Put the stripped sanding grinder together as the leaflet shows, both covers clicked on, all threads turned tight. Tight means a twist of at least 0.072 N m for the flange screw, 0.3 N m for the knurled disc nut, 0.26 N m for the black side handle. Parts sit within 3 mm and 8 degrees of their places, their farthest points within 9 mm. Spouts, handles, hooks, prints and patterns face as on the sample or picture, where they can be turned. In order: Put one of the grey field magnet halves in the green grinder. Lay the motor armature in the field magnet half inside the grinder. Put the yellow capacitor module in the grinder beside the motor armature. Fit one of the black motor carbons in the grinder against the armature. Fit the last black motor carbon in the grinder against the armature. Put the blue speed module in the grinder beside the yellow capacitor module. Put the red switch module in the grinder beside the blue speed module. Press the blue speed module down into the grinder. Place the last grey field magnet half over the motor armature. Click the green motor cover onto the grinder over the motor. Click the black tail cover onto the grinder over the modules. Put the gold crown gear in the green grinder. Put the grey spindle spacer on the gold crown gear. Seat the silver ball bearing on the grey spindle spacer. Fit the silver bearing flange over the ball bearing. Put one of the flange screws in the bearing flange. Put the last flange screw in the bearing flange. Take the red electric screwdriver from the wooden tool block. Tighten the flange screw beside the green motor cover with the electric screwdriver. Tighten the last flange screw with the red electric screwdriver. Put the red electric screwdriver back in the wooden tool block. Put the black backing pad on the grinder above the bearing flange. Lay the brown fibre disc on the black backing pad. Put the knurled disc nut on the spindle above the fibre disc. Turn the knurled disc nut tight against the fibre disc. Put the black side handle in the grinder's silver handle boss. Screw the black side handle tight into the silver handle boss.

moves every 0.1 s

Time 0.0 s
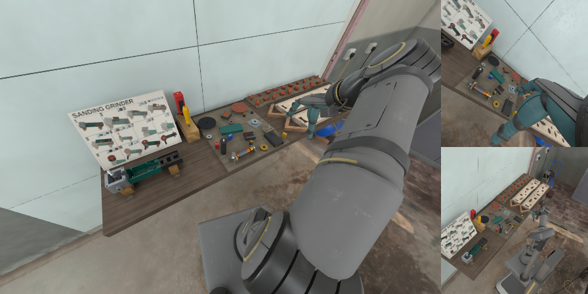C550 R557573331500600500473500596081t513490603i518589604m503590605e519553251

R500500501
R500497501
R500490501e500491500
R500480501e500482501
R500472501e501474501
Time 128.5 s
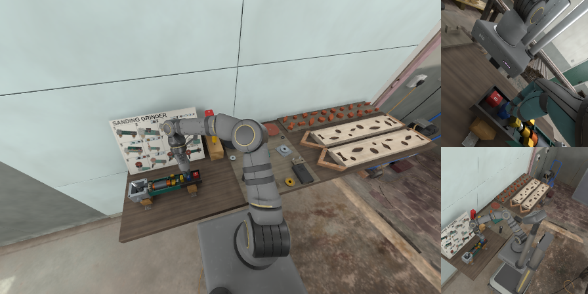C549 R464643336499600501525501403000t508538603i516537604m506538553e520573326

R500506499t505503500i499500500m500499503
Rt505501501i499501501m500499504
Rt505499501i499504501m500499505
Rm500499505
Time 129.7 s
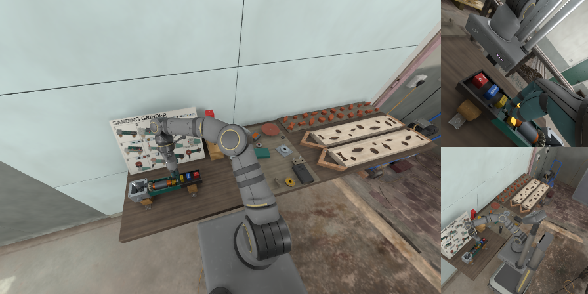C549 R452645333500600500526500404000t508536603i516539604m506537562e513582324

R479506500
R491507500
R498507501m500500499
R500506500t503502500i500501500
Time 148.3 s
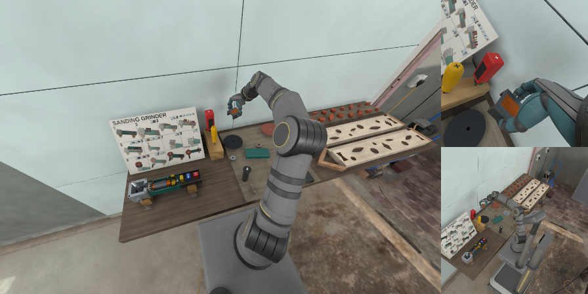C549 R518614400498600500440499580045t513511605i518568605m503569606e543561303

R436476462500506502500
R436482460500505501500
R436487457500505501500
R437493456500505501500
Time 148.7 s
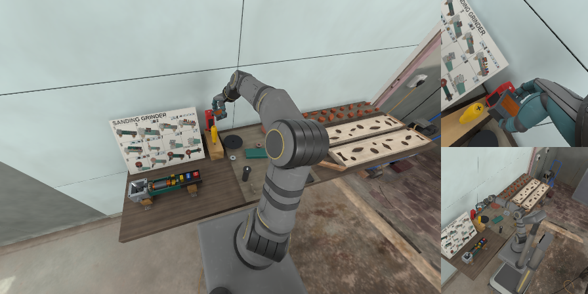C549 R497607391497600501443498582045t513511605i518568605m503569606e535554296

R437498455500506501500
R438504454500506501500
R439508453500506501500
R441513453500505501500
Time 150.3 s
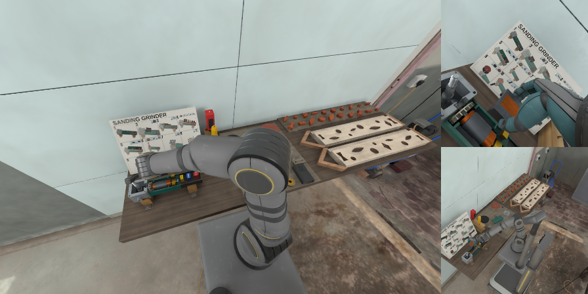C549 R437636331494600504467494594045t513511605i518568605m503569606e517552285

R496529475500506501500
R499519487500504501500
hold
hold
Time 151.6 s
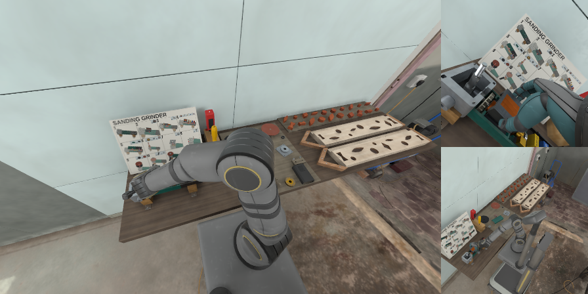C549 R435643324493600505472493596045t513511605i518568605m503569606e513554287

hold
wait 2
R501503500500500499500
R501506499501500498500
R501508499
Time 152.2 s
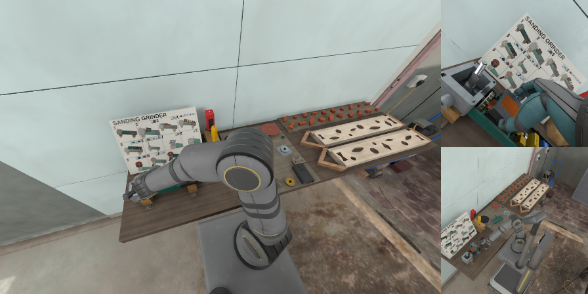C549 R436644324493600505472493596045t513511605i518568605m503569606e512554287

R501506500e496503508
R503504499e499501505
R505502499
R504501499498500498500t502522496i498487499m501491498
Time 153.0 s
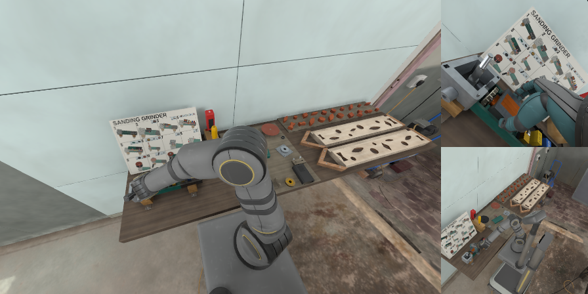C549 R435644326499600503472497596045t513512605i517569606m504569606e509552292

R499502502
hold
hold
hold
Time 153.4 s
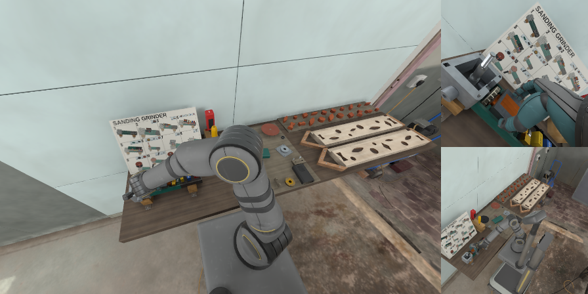C549 R434645327502600500472500596046t513510605i517569606m504569606e508553294

hold
R501500501t500511499i499493499m500495499
Rt500501500i500500501m500500501
Rt500499500i500501500m500501500
Rt500499500i500502500m500502500
Rt500498500i500502500m500502500
Rt500498500i500503500m500503500
Rt500494500i500505500m500505500
Rt500495500i500503500m500503500
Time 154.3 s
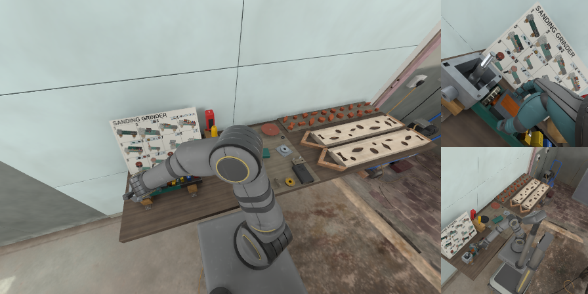C549 R434645327502600500472500596053t513507605i518573606m504573606e508553294

Rt499497500
hold
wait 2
R501489502
R503478506500501500500t500496500i500504500m500504500
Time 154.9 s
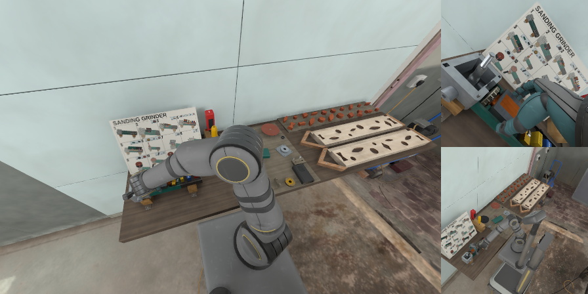C549 R434644327502600500472500596058t513504605i518575606m504575606e508553294

R509465519500502500500
R517458533500504500500i500504499m500504499
R529456545500504500500
R539458550500504500500
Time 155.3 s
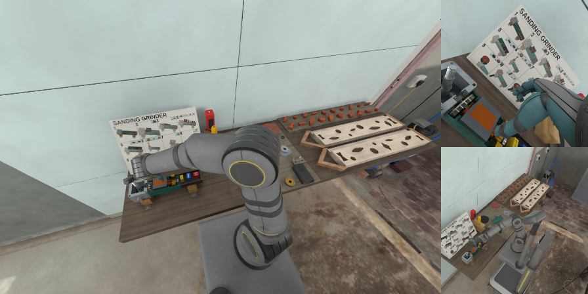C549 R439632336502600500476500597066t513500605i518579605m504579605e513550291

R548461550500504500500
R555463548500504500500
R560466546500504500500
R563468543
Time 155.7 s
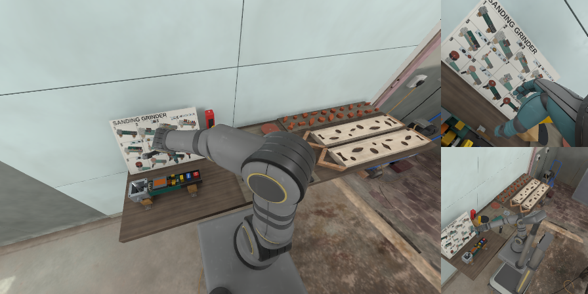C549 R455621351502600500480501598067t513500605i518579605m504579605e521546283

R565471541500503500500
R567474539501503500500
R570478538501503500500
R571483537501503500500
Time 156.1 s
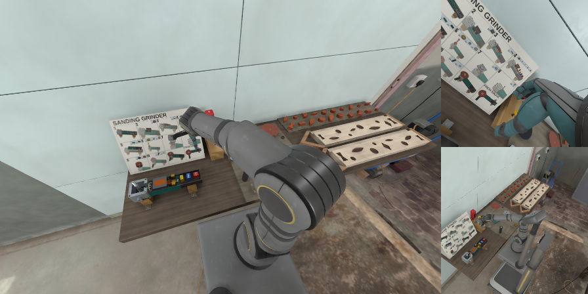C549 R476613362501600500483500598067t513500605i518579605m504579605e525545275

R573489536500503500500
R574495534500503500500
R575502533500503500500
R575508531500503500500
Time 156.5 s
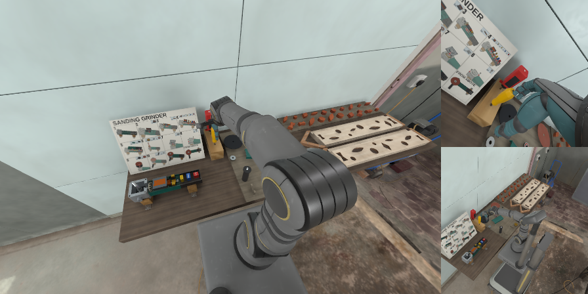C549 R498612372501600500486500599067t513500605i518579605m504579605e527545274

R575515529500503500500
R575521527500503500500
R573528523500503500500
R572534519500503500500
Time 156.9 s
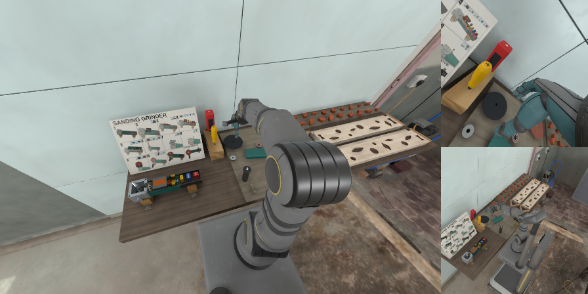C549 R520618380500600499489501599067t513500605i518579605m504579605e529545280

R569541514501503499500
R567546510501504499500
R562552504501504499500
R557556500500504500500
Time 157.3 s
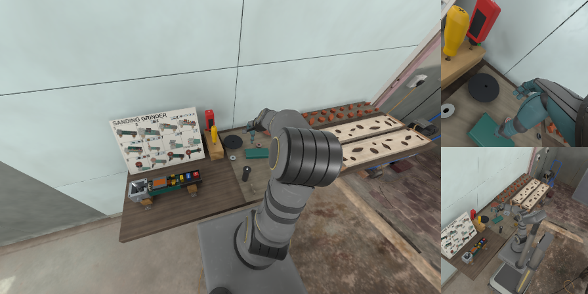C549 R539632383500600500492500600067t513500605i518579605m504579605e532547288

R547559495500504500500
R537558493
R524550493
R514540495500502499500
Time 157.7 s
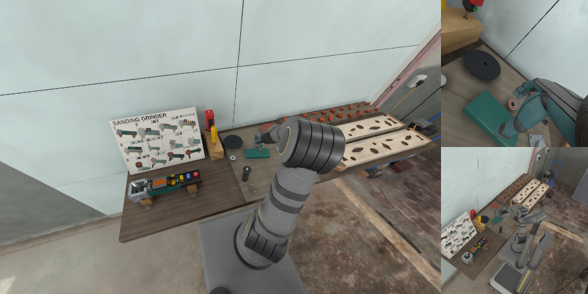C549 R550649381500600500495500600067t513500605i518579605m504579605e540550297

R506525497
hold
hold
hold
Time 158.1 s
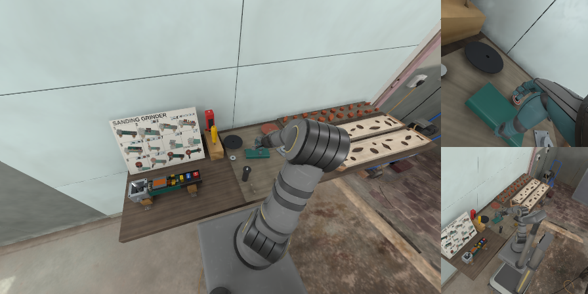C549 R551654381501600500497500600067t513500605i518579605m504579605e544552299

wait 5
R500501500
hold
hold
hold
R499500501
hold
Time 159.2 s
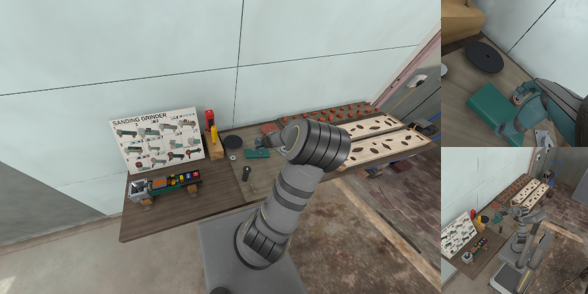C549 R551654380501600500497500600067t513500605i518579605m504579605e545553299

hold
R500506501
R500513501
R501518501500500501500
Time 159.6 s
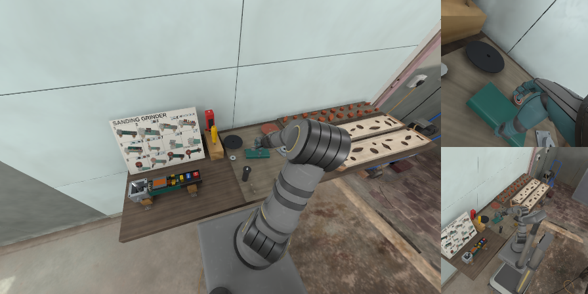C549 R551655381500600500497500600067t513500605i518579605m504579605e546553300

R501519501
R500516500
R500511500
R500507500
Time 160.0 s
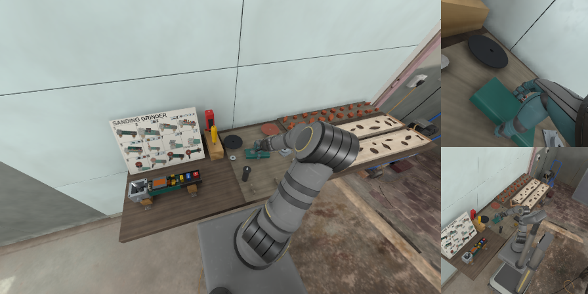C549 R551660381500600500496500600067t513500605i518579605m504579605e553556301

hold
hold
Rt500502500i500496500m500497500
Rt500504500i500494500m500495500
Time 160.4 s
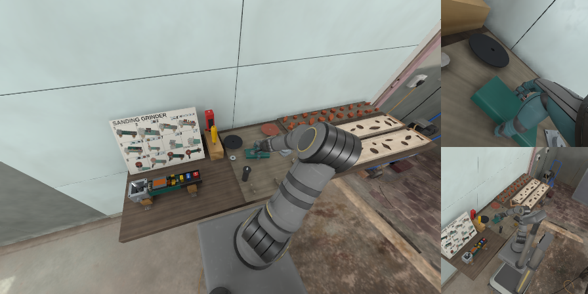C549 R551661381500600500496500600066t513500605i518579605m504579605e554557301

Ri500494500m500495500
Rt500504499i500494500m500495500
Rt500504499i500494500m500495500
Rt500499500i500499500m500495500
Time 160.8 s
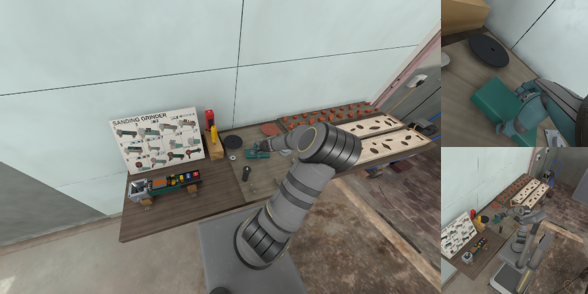C549 R551661381500600500496500600057t513503604i518573605m504573605e554557301

Rt500507500i500496500m500499500
Rt501518500i500490500m500497500
Rt502530497i500483499m500494499
Rt502530496i500481498m500491499
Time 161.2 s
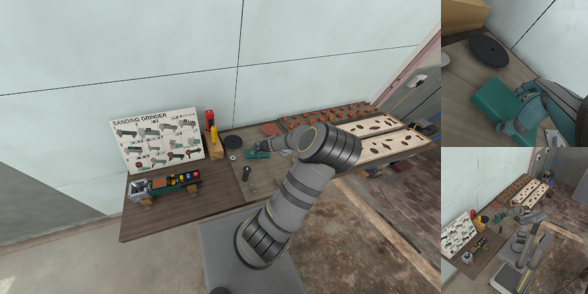C549 R551661381500600500497500600055t513505605i518572605m504573605e554557301

Rt502530495i499480497m500489498
hold
hold
hold
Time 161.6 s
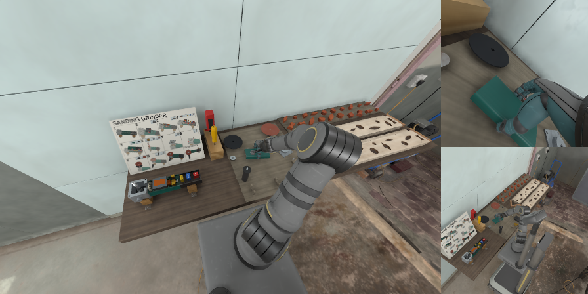C549 R551661381500600500497500600054t513505605i517572605m504572605e554557301

R500490500
R499478501
R496459502500499500500
R491444504
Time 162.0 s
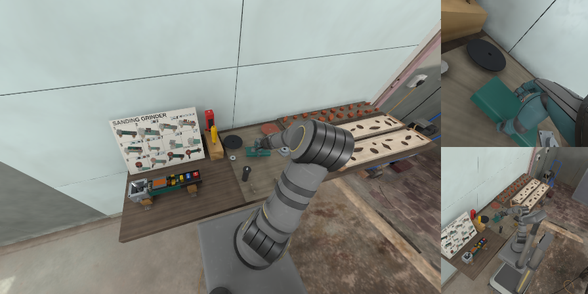C549 R551655381500600500496500600054t513505605i517572605m504572605e548554300

R484434506500498500500
R477430507500498500500
R468432506500497500500
R461436504
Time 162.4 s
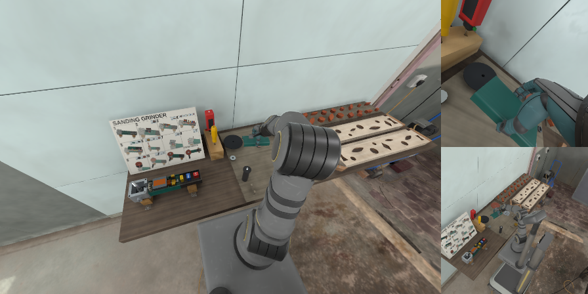C549 R544634383500600500493500600054t513505605i517572605m504572605e535548292

R453441501500497500500
R447446497
R441453493500497500500
R437460488500497500500t501529495
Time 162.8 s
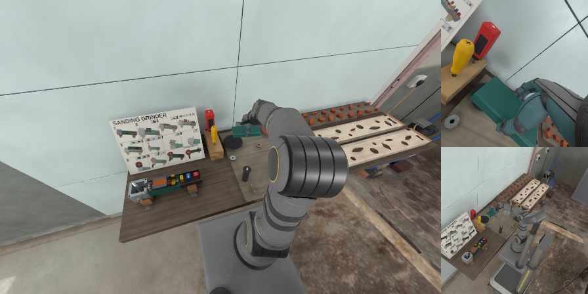C549 R528618382500600500490500600054t513505605i517572605m504572605e530546283

R434467484500497500500
R432474480500497500500
R431481477499497501500
R430488474499497501500
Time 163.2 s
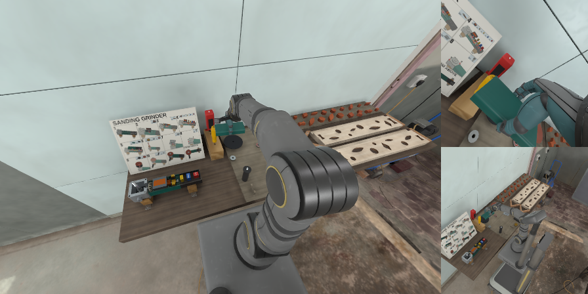C549 R507610376500600500487500599054t513505604i517572605m504572605e528545276

R430495472500497501500
R430501470500497500500
R431506469500497500500
R432511468500497500500
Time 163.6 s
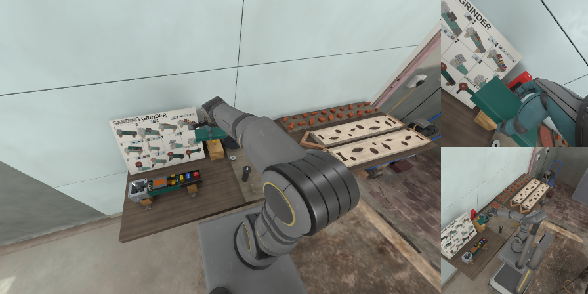C549 R486610367500600500484500599054t513505604i517572605m504572605e527545274

R434516467
R435519466500497501500
R437522464500497501500
R439524463500497501500
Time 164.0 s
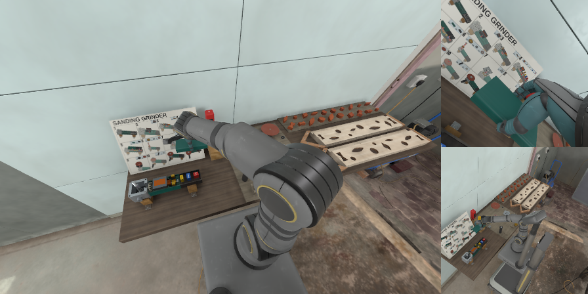C549 R466616357500600501481500598054t513505604i517572605m504572605e525545276

R441526460500497501500
R443528458500497501500
R446529455500496501500
R451531453499496500500e481507525
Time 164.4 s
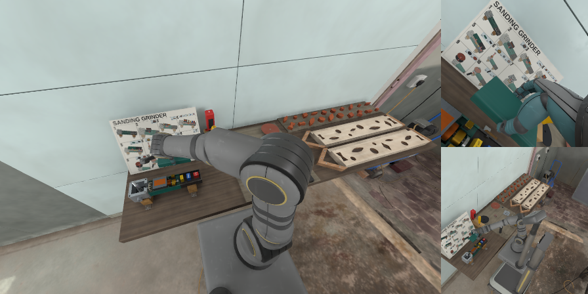C549 R449625344500600501478499597054t513505604i517572605m504572605e520546282

R459531452499496500500
R468531454500496501500
R479529464500496501500
R488525474
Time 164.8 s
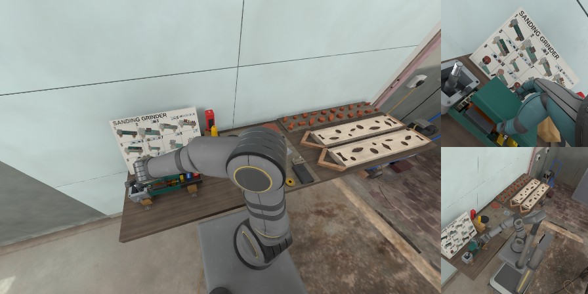C549 R439634331500600501474499596054t513505604i517572605m504572605e515548288

R495518486
hold
hold
hold
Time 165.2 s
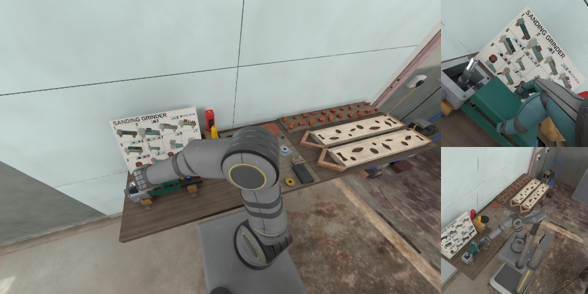C549 R438638328500600500473500596054t513505604i517572605m504572605e513549289

hold
hold
R501499501
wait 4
R502499501
hold
hold
R501499501
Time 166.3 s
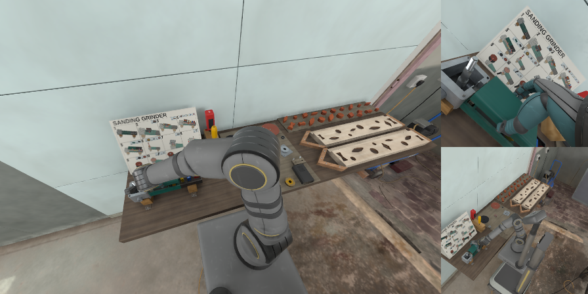C549 R438638328500600500473500596054t513505604i517572605m504572605e513549289

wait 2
R500502501
R500505500500500501500
R500508500
R500509500
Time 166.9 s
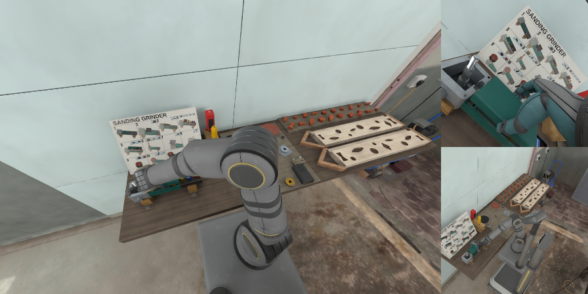C549 R438639328499600500473499596054t513505604i517572605m504572605e513550290

R499510500
R498509500
R499507500
hold
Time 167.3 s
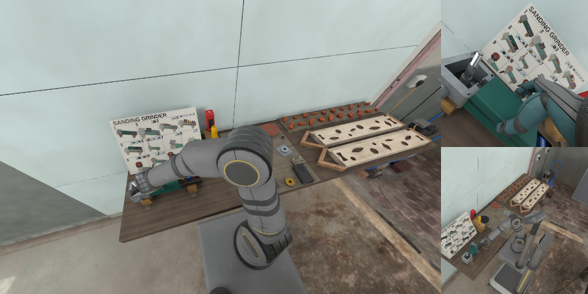C549 R437642328499600500473499596054t513505604i517572605m504572605e511550291

hold
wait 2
R500502501t502540490i500473495m500486498
R500505501t503543489i500471494
R500507501t503543488m500485497
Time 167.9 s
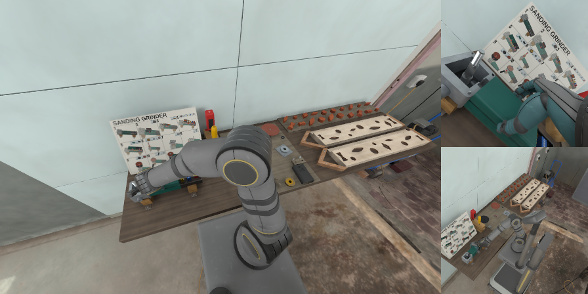C549 R437643328499600500473499596054t512505605i518571605m504572605e510551292

R500508501
R500509500
R501509501
R501509501
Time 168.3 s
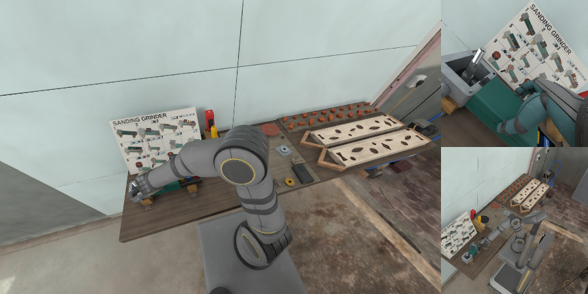C549 R437644328499600501473499596053t512505604i518571605m504572605e509551293

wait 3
R500511501
R500513501
hold
hold
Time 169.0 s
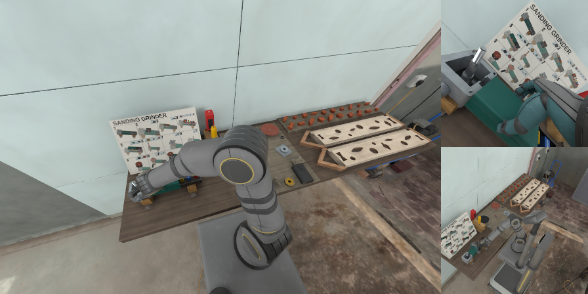C549 R436645329498600501473499596053t512505604i518571605m504571605e509552293

hold
hold
R500506501
R500500501500500500500t503534494i499479497m500489499
R500499501t501512500i500493500m500496500
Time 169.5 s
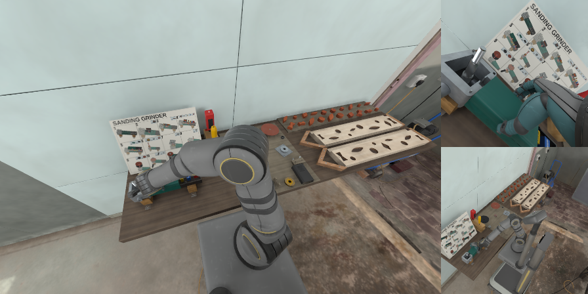C549 R436644329498600500473499596054t511504604i518571605m503571605e509551293

Rt500499500i500501500m500501500
Rt500499500i500501500
Rt500499500i500502500m500502500
Rt500499500i500502500m500502500
Rt501495500i500506500m500506500
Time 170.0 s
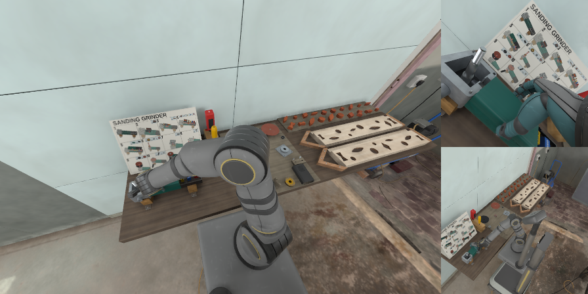C549 R437644328498600501473499596060t511501604i518573605m503574605e510551292

Rt501493500i500509500m500509500
Rt501496500i500506500m500506500
Rt501500500
hold
hold
Rt500501500
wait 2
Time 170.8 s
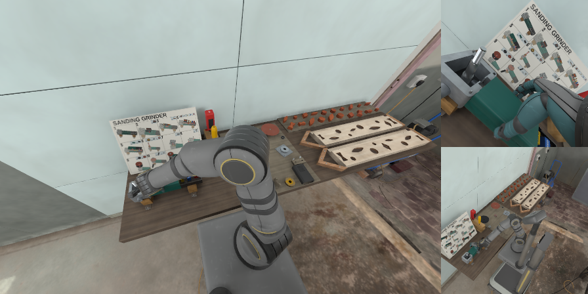C549 R437644328498600501473499596070t512498604i518580605m503581605e510551292

R501490501500499500500
R502478505500497500500t500499500i500501500m500501500
R506466519500491500500
R513459534500486500500
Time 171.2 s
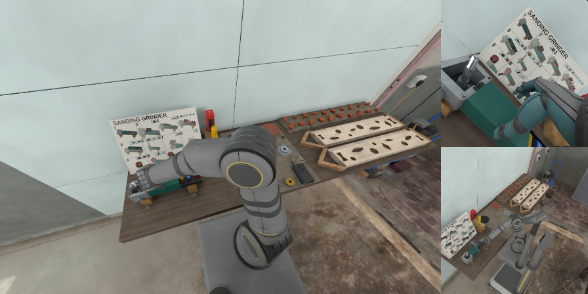C549 R437638331499600501469499595072t512497604i518581605m503581605e512550290

R522457549500482500500
R531458556500480500500
R541461557500480500500
R550465554501481500500
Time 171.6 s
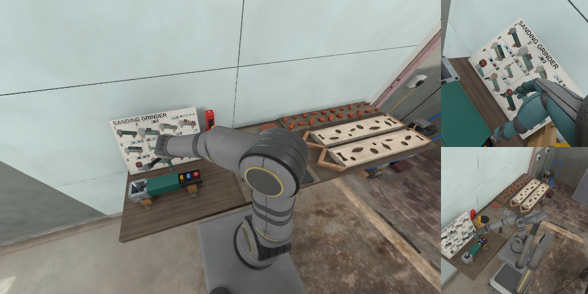C549 R447626346499600499451500587072t512497604i518581605m503582605e520547285

R557468550501482500500
R562472546501483500500
R566475541501483500500
R569478537501483501500
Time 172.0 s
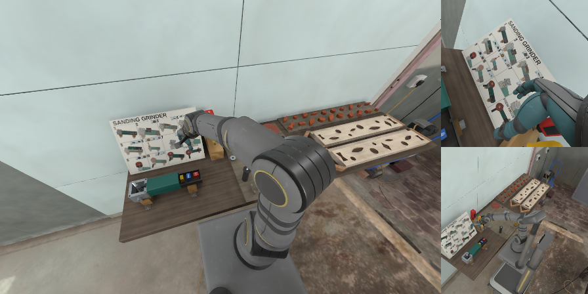C549 R465618360500600499436500577072t512497604i518581605m503582605e525545280

R572482531501483501500
R574485527501484501500
R576489524501484500500
R578492521500485500500
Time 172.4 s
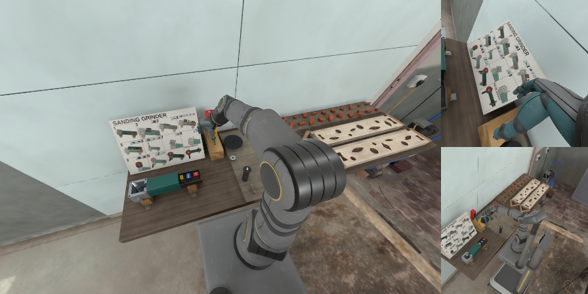C549 R488614368499600500425499566072t512497604i518581605m503582605e527545280

R579497518500485500500
R580500515500486500500
R580504513500486500500
R581507511500486499500
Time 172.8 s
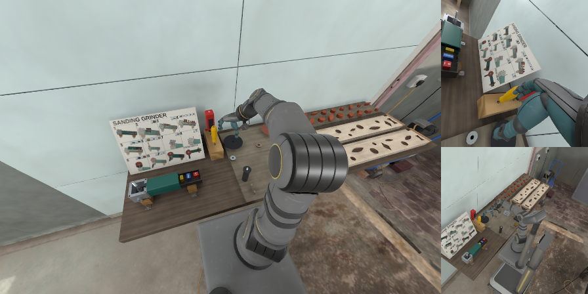C549 R512614373499600499416499554072t512497604i518581605m503582605e531546285

R580511509500486499500e528510527
R580515507500486499500
R580518505500486500500
R579520503500486500500
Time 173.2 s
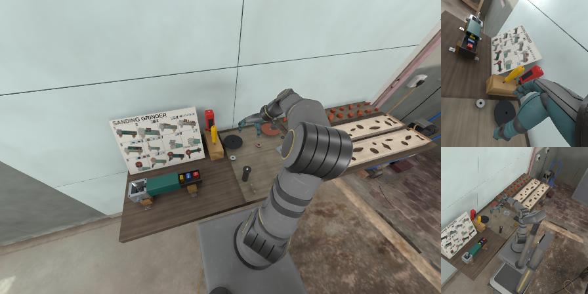C549 R537622373499600499408500540072t512497604i518581605m503582605e542553292

R578522500500487500500
R578525497500487499500
R577527493500486499500
R576528490500486499500
